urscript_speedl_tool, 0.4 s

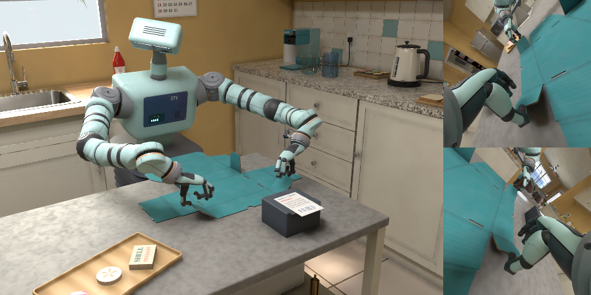R -79 557 1068, 17 99 3, 97 -17 19, 25, tips 11 13 91, 14 63 91, 5 37 63. L 184 558 1225, -11 98 -14, 62 17 77, 25, tips 11 -13 91, 14 -63 91, 5 -36 63. Base. Camera 605, -1 34 94, 100 3 0

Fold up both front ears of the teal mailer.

speedl(in_tool([0.045, 0.119, -0.010, -0.37, 0.00, -0.01]), a=5) # right
rq_move(196) # right
set_thumb([0.004, 0.004, -0.004]) # right
set_index([0.000, 0.000, 0.000]) # right
set_middle([0.000, 0.000, 0.000]) # right
speedl(in_tool([0.044, -0.121, -0.012, 0.37, 0.00, 0.00]), a=5) # left
rq_move(197) # left
set_thumb([0.006, -0.004, -0.001]) # left
set_index([0.000, 0.000, 0.000]) # left
set_middle([0.000, 0.000, 0.000]) # left
set_base([0.000, 0.000, 0.000])
